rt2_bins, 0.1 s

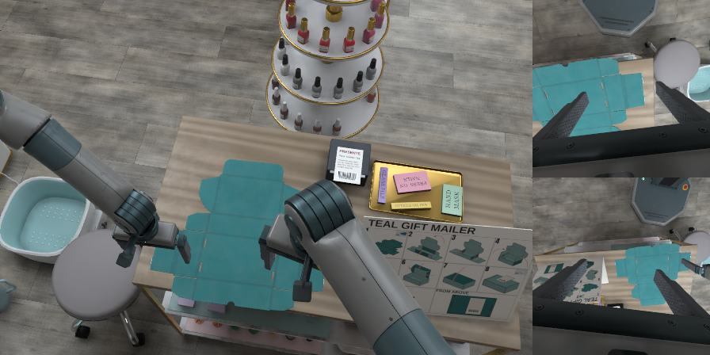R 444 -308 504, -1 -1 -100, -2 100 -1, 128. L 451 61 181, 0 0 -100, -26 96 0, 128. Base. Camera 192 -352 1339, 42 20 -88, 40 -92 -1

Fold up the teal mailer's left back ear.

0 135 129 118 127 128 130 0 128 128 128 128 128 128 0 128 128 128
